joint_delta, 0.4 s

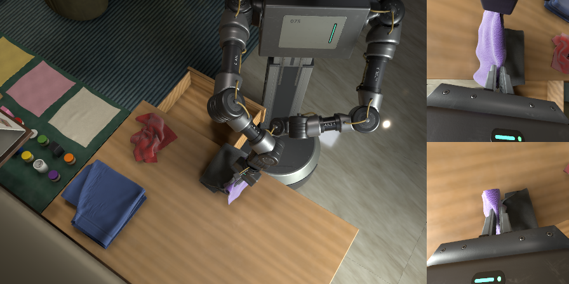R joints 85 8 -127 78 -75 -14 18, 560 -251 930, 15 -45 -88, -57 -77 29, 9. L joints 56 -3 -95 85 -36 -42 112, 443 -187 921, 31 -53 -79, -62 -74 26, 8. Torso joints 894. Base. Camera 1170 -260 2482, -45 -5 -89, -6 100 -3

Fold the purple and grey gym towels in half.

R476466496432510510476495 L498536496505524525470497 B500500500
